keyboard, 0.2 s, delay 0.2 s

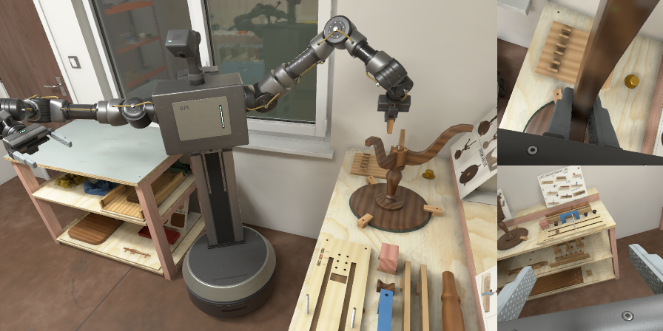R -628 422 837, 85 34 -40, -44 3 -90, 110. L 525 577 1214, 15 87 47, 95 0 -30, 18. Base. Camera 907, -5 53 85, 100 9 0

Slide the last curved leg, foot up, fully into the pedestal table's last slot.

L> a9 r2 s23 q8 x18
